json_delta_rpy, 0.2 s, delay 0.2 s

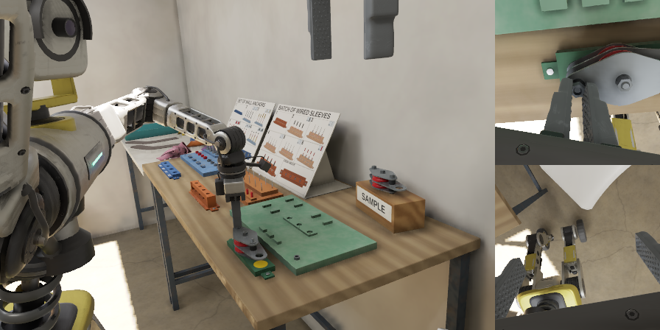R 398 -243 1310, 0 0 -100, 0 -100 0, 110. L 347 305 912, -1 0 -100, -9 -100 0, 12. Base. Camera 246 -583 1308, 15 95 -27, 98 -18 -9

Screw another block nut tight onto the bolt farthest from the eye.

{"left": {"position": {"x": 0.2, "y": 0.4, "z": 0.0}, "rotation": {"roll": -0.1, "pitch": 0.0, "yaw": -0.1}, "grip": 0.00}}
